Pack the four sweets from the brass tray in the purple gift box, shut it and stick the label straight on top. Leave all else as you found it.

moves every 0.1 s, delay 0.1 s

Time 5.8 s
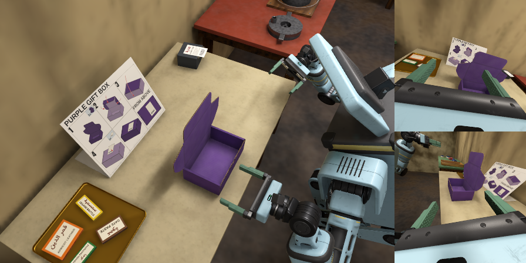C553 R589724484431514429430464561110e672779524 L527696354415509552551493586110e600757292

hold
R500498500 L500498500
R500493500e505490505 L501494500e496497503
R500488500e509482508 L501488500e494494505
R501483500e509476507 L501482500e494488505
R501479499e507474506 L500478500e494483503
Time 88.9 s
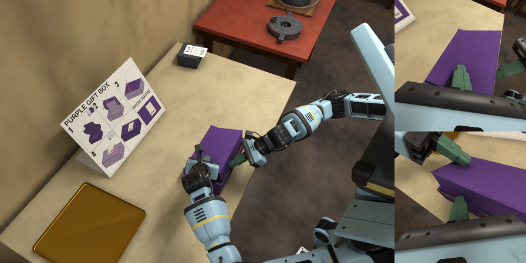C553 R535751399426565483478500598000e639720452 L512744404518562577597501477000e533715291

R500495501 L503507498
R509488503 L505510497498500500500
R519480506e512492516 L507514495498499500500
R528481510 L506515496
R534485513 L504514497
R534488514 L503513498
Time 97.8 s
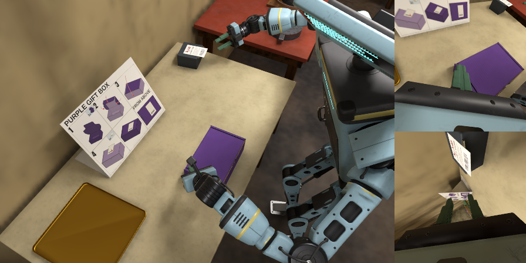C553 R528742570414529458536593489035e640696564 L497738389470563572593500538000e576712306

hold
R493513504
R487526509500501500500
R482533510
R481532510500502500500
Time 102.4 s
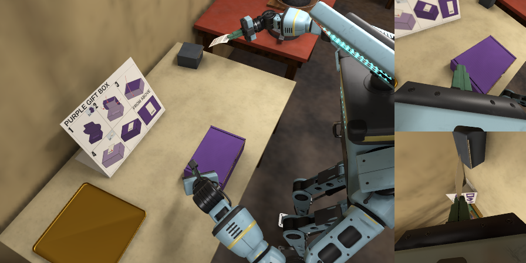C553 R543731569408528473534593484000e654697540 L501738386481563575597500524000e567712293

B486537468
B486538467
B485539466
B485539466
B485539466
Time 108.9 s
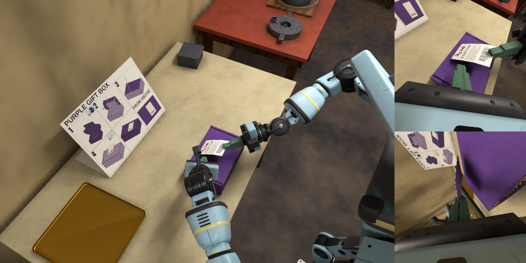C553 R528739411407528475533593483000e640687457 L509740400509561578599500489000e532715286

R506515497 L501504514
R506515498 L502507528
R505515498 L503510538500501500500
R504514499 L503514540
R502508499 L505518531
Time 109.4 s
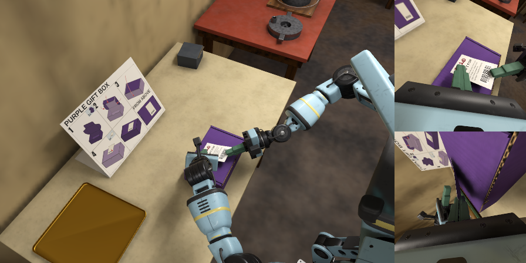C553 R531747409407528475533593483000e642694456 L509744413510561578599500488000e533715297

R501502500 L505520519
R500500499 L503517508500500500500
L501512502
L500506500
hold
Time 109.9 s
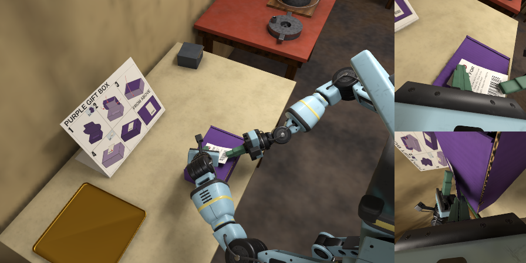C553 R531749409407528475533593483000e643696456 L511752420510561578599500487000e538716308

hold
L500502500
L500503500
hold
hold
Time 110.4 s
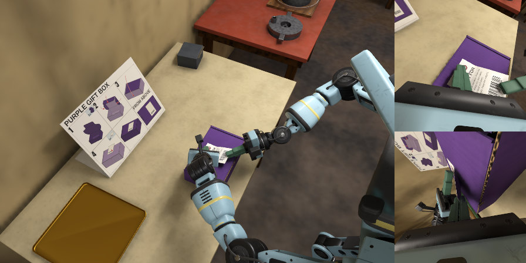C553 R531749409407528475533593483000e642696456 L511752421510561579599500488000e538716308

R500499500500500500514 L500504500
L500505500
R500498500
R502497499
R511494495
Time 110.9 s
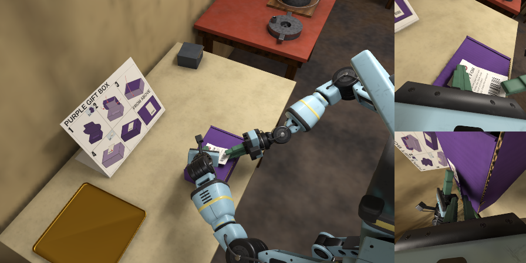C553 R531748409407528476533593483014e642696456 L511752421510561579599500488000e538717308

R520491492500500500509e507485508 L502505498
R527483496 L508506495
R532477503500500500516 L514506491
R536470511 L518505490
R536468516500500500513 L519505490
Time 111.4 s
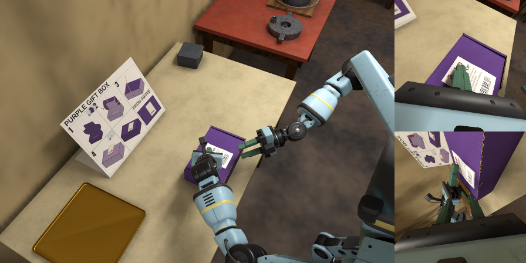C553 R545740408407529476533593483039e649688461 L515753418510561579599500488000e538718305

R532469517 L519505490
R526476513e534479507 L519505490
R515486508 L518506489
R504495503 L518505489
L519505489
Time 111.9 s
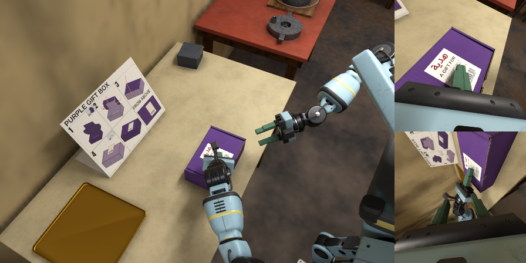C553 R559727415407529476533593483050e668677466 L525753413510561579599500488000e538722296

L518504490
R500500500 L516499491
L513491492499500500513
L505475488
L498464480500500500532
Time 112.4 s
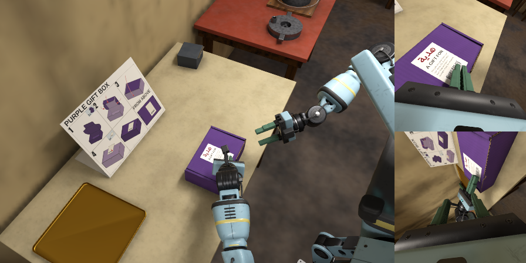C553 R558727415407529476533593483050e668677466 L533751408510561578599500488010e538724290

L494462472
L494466468499501500523
L494470470
L495476475500500499500
L497487486
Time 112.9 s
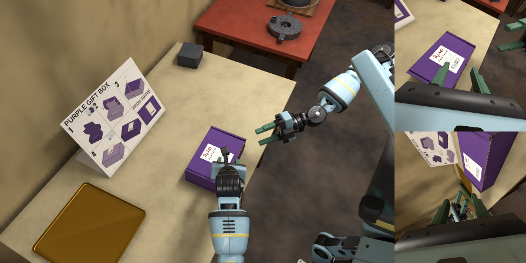C553 R558727415407529476533593483050e668677466 L530732393509562578599500488050e532716277

L499496496
hold
hold
hold
hold
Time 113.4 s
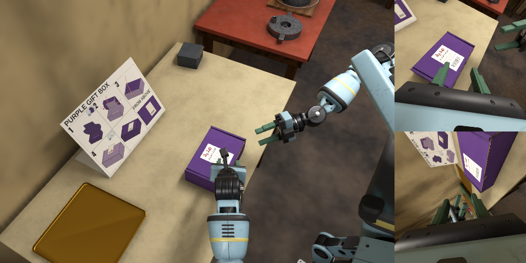C553 R558727415407529476533593483050e668677466 L530730391510562578599500488050e532715274

L500500500
hold
hold
hold
hold
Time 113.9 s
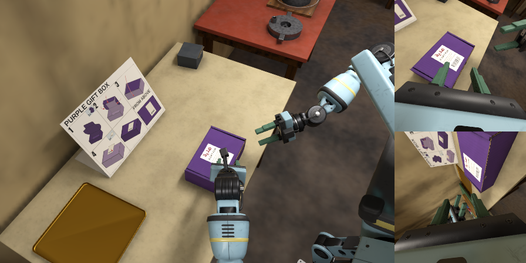C553 R558727415407529476533593483050e668677466 L530730391510562578599500488050e532715274

done
